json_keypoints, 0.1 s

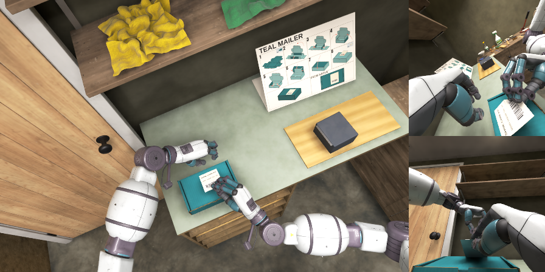R 655 168 116, 73 62 -28, 48 -19 86, 0, tips 21 48 153, 30 64 154, 6 64 154. L 763 168 147, 4 -27 -96, -18 94 -27, 24, tips 22 -36 153, 30 -80 155, 6 -81 154. Base. Camera 335 148 1200, 44 0 -90, -29 -95 -15
{"right": {"points": [566.6, 93.6, 149.5, 649.9, 169.9, 107.9, 659.5, 166.1, 125.0], "thumb": [21.4, 48.5, 152.9], "index": [30.1, 64.0, 154.4], "middle": [5.6, 63.8, 154.2]}, "left": {"points": [758.3, 201.0, 262.3, 758.8, 189.3, 140.9, 766.8, 147.4, 153.0], "thumb": [21.5, -35.8, 152.9], "index": [29.8, -80.5, 154.6], "middle": [6.0, -80.6, 154.1]}, "base": [0.0, 0.0, 0.000]}

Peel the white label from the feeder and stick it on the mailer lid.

{"right": {"points": [566.1, 91.4, 143.8, 649.2, 167.8, 101.8, 658.9, 164.0, 118.9], "thumb": [22.1, 56.0, 150.8], "index": [29.8, 59.3, 152.7], "middle": [5.9, 61.1, 153.0]}, "left": {"points": [744.4, 199.6, 254.3, 744.7, 188.1, 132.8, 752.8, 145.8, 145.1], "thumb": [21.5, -35.1, 153.0], "index": [29.8, -80.7, 154.3], "middle": [6.0, -80.7, 154.0]}, "base": [0.0, -0.1, 0.000]}
